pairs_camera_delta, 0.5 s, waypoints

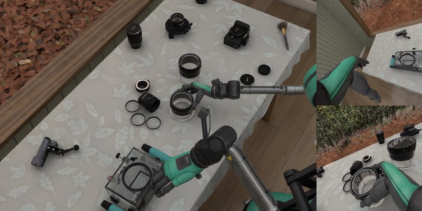R 108 -17 1713, -73 64 25, -42 -71 56, 95, tips 9 -9 123, 20 104 125, 4 98 125, -12 95 122, -28 94 107. L 52 201 1095, 5 59 81, 98 -17 7, 96, tips 15 12 123, 21 -106 124, 4 -106 125, -13 -107 122, -28 -104 102. Camera 1446, -5 -59 -81

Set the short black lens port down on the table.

R: position x=+0 y=+0 z=+0 rotation rx=+0.0 ry=+0.1 rz=+0.0 grip=-8 thumb thumb_x=+0 thumb_y=-1 thumb_z=+0 index index_x=+0 index_y=+2 index_z=+0 middle middle_x=+0 middle_y=+1 middle_z=+0 ring ring_x=+0 ring_y=+1 ring_z=+0 little little_x=+0 little_y=+1 little_z=+0 | L: position x=+0 y=+0 z=+0
